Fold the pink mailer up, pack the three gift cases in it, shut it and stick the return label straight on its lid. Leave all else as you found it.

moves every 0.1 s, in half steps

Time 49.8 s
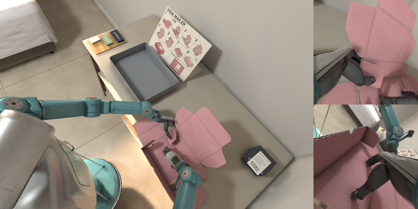C563 R541738282512599510445498584096t515489622i521606624m504606625e521682195 L546733315537542417419470449035t516484624i521435625m504433625e437695337

L500504500495500503500i500503500e503494505
L500506500497500504500i500503500e501494504
Rt503504501 L500506500497500504500t500495499i500505499m500503500e502496502
L500506500497500506500t500495499i500507498m500503500e502496502
L500506500497500506500t500494499m500503500e503494505
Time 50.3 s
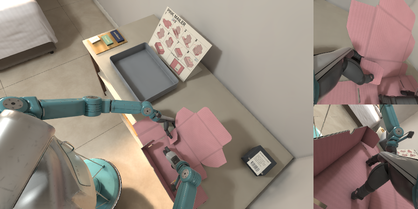C563 R541738282512599510445498584096t515489622i521606624m504606625e521682195 L545734315536540416420466450024t516475623i521438625m504436624e437694338

L502504500495498503500t500493499i499507498m500503499e501494504
L502504500t500492499i499506499m500503500
Lt500492499i499507499m500503500
Lt500492499i500507499m500503500
Lt500495499
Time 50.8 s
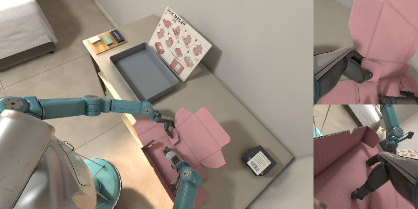C563 R541738282512599510445498584096t516489622i521606624m504606625e521682195 L545734315536539415421464450010t516468623i521444624m504441624e438693339

L502500502502502498500t500500499i500500499m500499500
Lt500504500i500497500m500497500
L501498504503500496500t500505500i500496500m500496500e496498509
L501498504505500495500t500504500i500496500m500496500e495496513
L501496504507500495500t500503500i500496500m500497500e493498515
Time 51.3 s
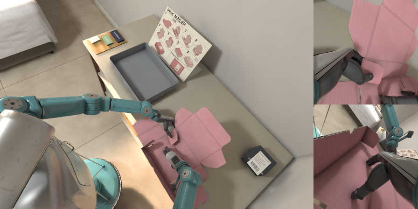C563 R541738282512599510445498584096t516489622i521606624m504606625e521682195 L545733316537541416420468449019t516473623i521440624m504437624e437692340

Rt503504501 L499494504509502496500t500507501i500491501m500492501
L494492509509502496500t499515501i500482501m500486501
L490490510509502498500t499518501i500484501m500486501
L482490519510502500500t499517500
L476488530513502498500t500508500
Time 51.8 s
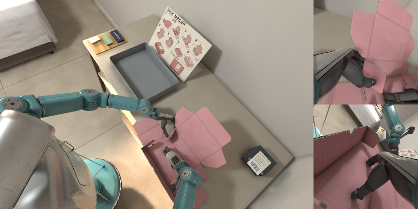C563 R541738282512599510445498584096t516489622i521606624m504606625e521682195 L542731319537547420418475448055t515492624i521422625m504422625e433692346

Rt504504501 L474486544517504497500t500499500m500498500
R497522493 L473486550521506496500t500500501i500495500m500495500
R501504494496502501500 L466488542526510493500t500505500i500490500m500490500
R505486497t501507503i500493502m501493501 L456488530528516491500t500512500i500485500m500485500
R509480494496502499500t499505502m500495500 L449488521530520489500t500509500i500489500e455488547
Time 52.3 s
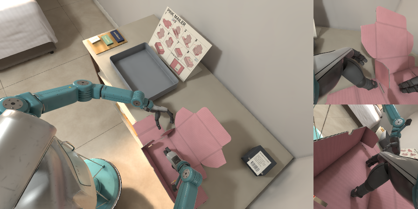C563 R542736281511599508446499584094t518493624i521603625m505600627e521682195 L532728330534562429413492452075t515499624i521409625m504410625e423691358

R510484492498502500500t497502501m499498499 L447488521530520489500t500504500
R508496487t498504501m499503499 L445490520529520487500
R508502487t499507501i500496501m499502500 L443494520527520487500t500501500i500497500m500497500
R506510489t499499500i500499500m500499500 L440498517527520485500t500508500i500492500m500492500
R505516493 L438502515527518485500t500511499i500491500m500488500
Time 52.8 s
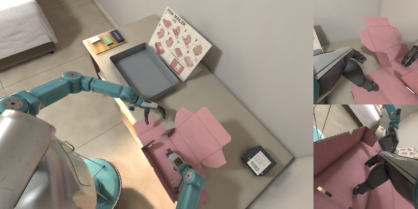C563 R544736278511599508447500585087t515497625i521598626m504601626e521681194 L517726336531575442406515468090t515506624i521400625m504401625e410689368

R503524496i500502499 L434508514526518482500
R500528498 L430512514524518480500i500496499
R500524498m500501500 L428514513524518480500
Rt500505501i500497501m500499500 L430514514524518480500
Rt501507501i500496501m500498500 L432514514524518480500e436472525
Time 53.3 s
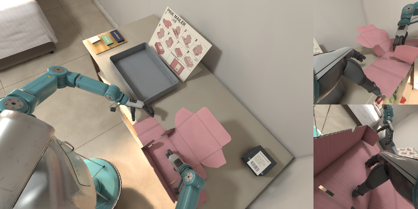C563 R544738278511599509447498585090t515494625i521598626m504599626e521682194 L498729340538581455408537489096t515512623i521395624m504393625e391688374

L433514512524518480500
Rt501506501 L441512511522516482500e450468517
Ri500497501 L450512509519512485500e444512494
Rt500505501i500498501 L453512510517512487500e435542476
Rt500504501i500499500m500501500 L445518510519516483500
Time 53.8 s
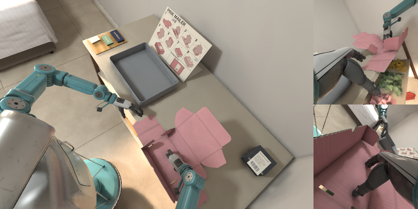C563 R544738278511599509447498585089t515494624i521598626m504597626e521682194 L483732343545582465414551509096t515512623i521395624m504393625e375686375

Rt500503501 L441522511522518480500
L446540506521518475500
L455556502515518472500
L464576497509516471500
Rt500504501 L474586495507514473500
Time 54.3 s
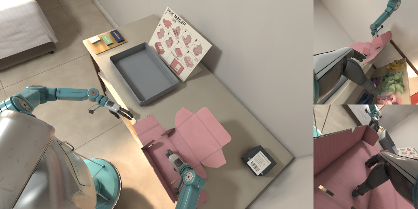C563 R544738278511599509447498585090t515494625i521598625m504598626e521682194 L471745344559574468431567529096t515512623i521395624m504393625e361705358

Ri500498501 L487588494506510481500
Rt500505501 L497578493504506491500e528538460
Rm500499500 L503550496
Rt500507501i500496501
Rt501508501m500498500 L502504500
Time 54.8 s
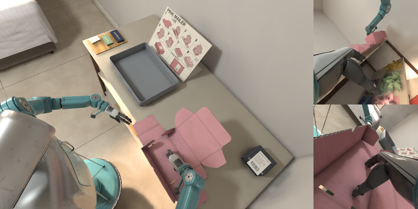C563 R544738278511599509447498585089t515494625i521598626m504598626e521682194 L470758343563570467438571533096t515512623i521395624m504393625e365715347

hold
Rt501507501
Rt500506501i500497500m500501500
Rt500504501i500498500
Rt500503501
Ri500499501m500502500
Rt500502500i500499500 L513502494
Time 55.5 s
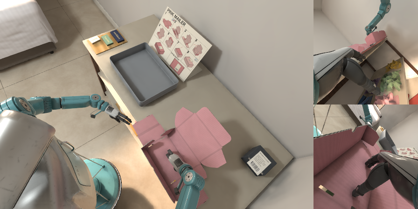C563 R544738278511599509447498585089t515494625i521598626m504598626e521682194 L470758342563571467437571533096t515512623i521395624m504393625e365715348

L532502480
Rt500504501i500498500 L544498470
Rm500499500 L544490471500502500500
Ri500499501 L533476478500504502500
Rt500503501m499500500 L520454489502504502500
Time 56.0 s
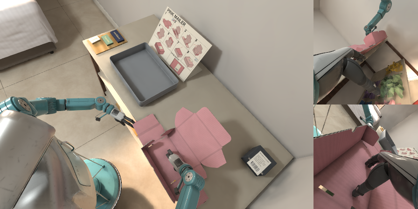C563 R544738278511599509447498585089t515494625i521598626m504598626e521682194 L479754336562571466437570534096t515512623i521395624m504393625e371716347

L513438496503508505500e499466549
Rt500505501i500498500 L514432499505512507500
Rt501508501i500496501m500498500 L518434499506516511500t500496501i500506501m500505500
Rt501511501i500494501 L523438496506516511500
Rt501510501 L529442495506516511500t500495501m500505500
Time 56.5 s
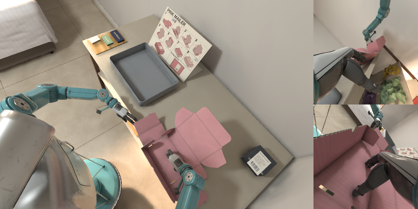C563 R544738278511599509447499585088t515494624i521599626m504597626e521682194 L483738335552577464437563545094t515509624i521400625m504399625e374706361

Rt501509502i500495501 L532446494508516512500t500495501i500502500m500499500
Rt501506501i500496500m500501500 L536450494510516512500t500491502i500504501m500501500
Rt500505501i500497500 L538452493510514512500t500499500i500500501m500501500
Rt500504501i500498500m500502500 L543454490510514512500t500497500i500505500m500504500
Rt500503501i500499501 L546456484512516512500i500502499m500504500e574460520
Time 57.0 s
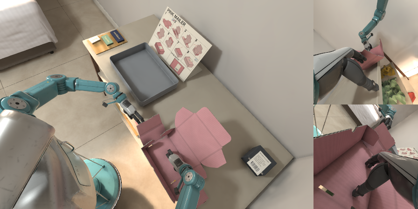C563 R544738278511599509447499585089t515494625i521599625m504597626e521682194 L492725332538586465438552559084t515503625i521405626m504403626e388697369

L550456481514518515500t500497500m500504500
Rt501502500 L555458480514516515500t500497500i500501500m500504500
Rt501504501i500498500 L557462480514516513500t500496500i500505500m500504500
Rt501507501i500496500m500499500 L555466480514516513500t500498499m500505499
L553472477514514511500t500498500m500505500
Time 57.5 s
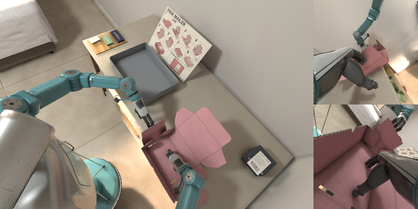C563 R544738278511599509447498585089t515494625i521598626m504598626e521682194 L504715328524593471442538572074t515498625i521409626m504410625e411686369

Rt500507501i500497501 L551480477512510510500t500497500i500503500m500503500
Rt500505501i500498501 L547488478511508508500t500496500i500505500m500505500
Rt500504501m500501500 L544494480509506506500m500504500
Rt501503501i500499500 L543498477505504505500t500497500i500505500
L539502475504502503500t500496500
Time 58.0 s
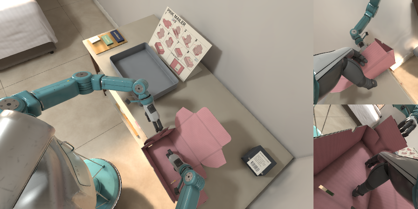C563 R544738278511599509447498585089t515494625i521598626m504598626e521682194 L516712321515596477445527579062t515494625i521416625m504418625e427679362

Ri500499500 L536506472t500496500
Rt501505501i500498501 L532508469t500496500
L527510466498500498500i500503500m500501500
Rm500499500 L521512463494500497500t500493500i500506500m500502500e513504482
Rt500506501i500497500 L514512470t500499500i501500500m500499500
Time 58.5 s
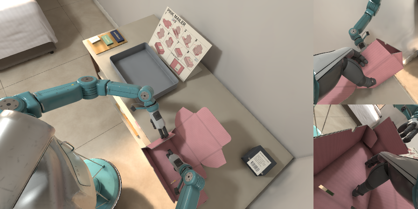C563 R544738278511599509447499585089t515495625i521598626m504598626e521682194 L522714313516596476446528579054t515489625i521419625m504420625e434679356

Rt500507501i500496500 L507508483i500498500m500497500
Lm500496500
Rt501506501i500497501 Li500496500m500496500
Rt501505501i500498501 L502488498504500503500t500504500i500493500m500493500
Rt501504501m500501500 L503464494511500508500t500504500i500492500m500493500
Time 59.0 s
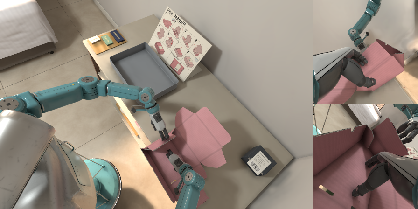C563 R544738278511599509447499585089t515494624i521598626m504597626e521682194 L522713311515596478446527579060t515490625i521416625m504415625e435678355

Rt501503501i500499500 L506442487518500511500i500492500m500494500
L510434481522502514500i500496500m500496500
L512434478523504517500i501500500m500499500
Rt500505501i500498501 L515432474525506517500m500502500e547416456
Rm500499500 L514446478520504514500i500502500m500503500e536428458
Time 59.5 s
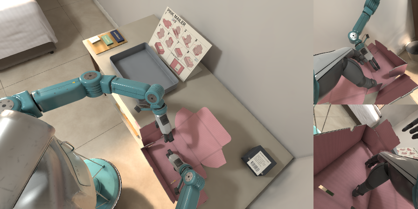C563 R544738278511599509447498585089t515494625i521598626m504598626e521682194 L524697307503600495446505584066t515493625i522412625m504411625e445661349

L508472489e518460477
Rt501506501i500496500
Rt501507501 Li500501500m500501500
hold
Rt501506501i500497501
Rt501505501i500497501
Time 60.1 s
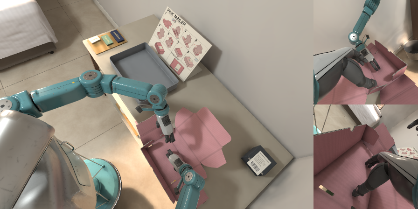C563 R544738278511599509447499585089t515494625i521599626m504597626e521682194 L524693305500600499446500584064t515493625i521414625m504413625e447656346

Rt501504501i500498501m500501500
Rt501503501i500499500
Rt501502500
R498518500 L499504508
R498516502t501504501i500498501 L493504515502500498500
R492514511t501504501 L490504519
R484514521t501503501i500499500 L489504518502498498500
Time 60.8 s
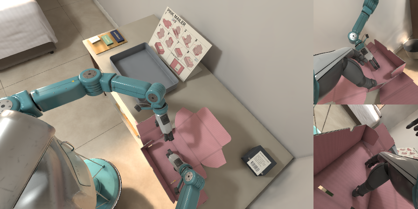C563 R544738278511599509447498585089t515494624i521598626m504598626e521682194 L523693307501600500446500584064t515493625i521414625m504414625e445657349

R475514534496498497500e504504521 L489504518500498498500
R470514541t500503500e507504530 L488504520500498498500
R465516546496498499500t500502500 L489504518500498498500
R465516548496498499500t500501500 L489504518502498498500
R462514550496496499500 L489504518
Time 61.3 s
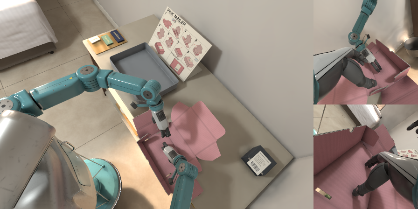C563 R538738288511599509446498584086t515496624i520594626m504598626e522683201 L520694312503600502445500583064t515493625i521414625m504414625e441658355

R462514550t500500501i501504500 L489504518500500498500
R463514548 L489504518500498498500
R463514548496496497500 L487504518502498498500
R465514548t500502500i501502499 L487504518502498498500
R465514546t500507501i501499500m500499500 L489504518
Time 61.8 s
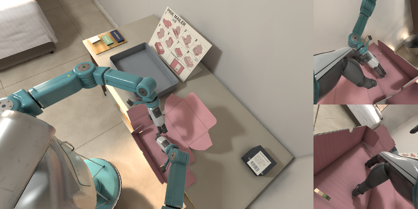C563 R528738302511599509444499583087t515495625i520595626m504598626e522685211 L516695317505600504443500582064t515493625i521414625m504414625e437659360

R468514541496498499500t500511501i501496500m500497500 L489504518500500498500
R474514532t500508501i501499500 L489504518500500498500
R484516519496498499500t501503500i501502500m500499500
Rt501499500i501506500m500501500
Rt501497500i501507500m500502500
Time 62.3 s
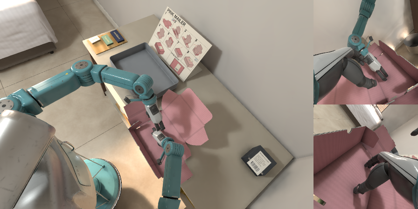C563 R524737309511599509443498582077t515501626i520590627m504596626e521686217 L514695320506600504443500582064t515493625i521414625m504414625e434660362

Ri501507499
Rt501497500m500502500
Rt500497499i501504499
Rt500499499
Rt500501500i501501500m500499500
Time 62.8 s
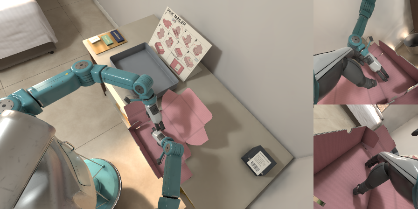C563 R523738309511599509443499582084t515498625i520595626m504598626e521686217 L514695320506600504443500582064t515493625i521414625m504414625e434660362

Rt501501500
R504504491498502500500t501499500i501502500m501500500
R514486478498506500500e508484477
R517478475498508500500t501497500i501502500m500501500e505490474
R509482485500504500500t500496499i500502499m500501500e492514488
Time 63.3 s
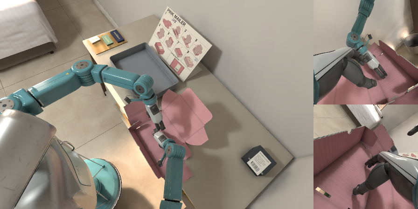C563 R526735306511599508446500584086t515497625i521598626m504598626e522685214 L514695320506600504443500582064t515493625i521414625m504414625e434660362

Re481538503
Ri500501499e476544510 L500502502
Re473544513
Re471544515
Re468542519
